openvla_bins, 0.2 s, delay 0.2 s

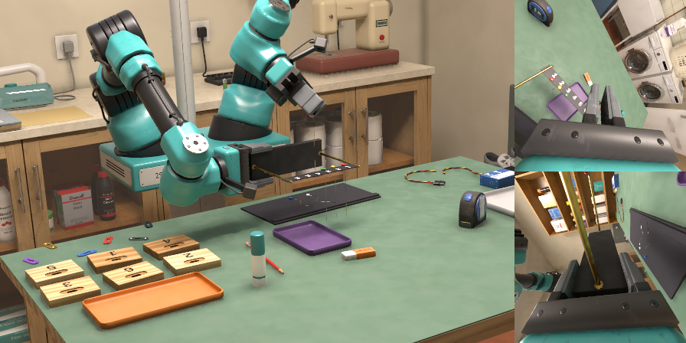R 13 -16 1783, 85 -18 50, 4 96 27, 60. L 111 -128 1674, 63 66 -41, -33 -25 -91, 8. Camera 1401, -5 -96 -27

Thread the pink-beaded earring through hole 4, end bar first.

128 128 128 128 128 128 135 128 132 129 128 128 128 19
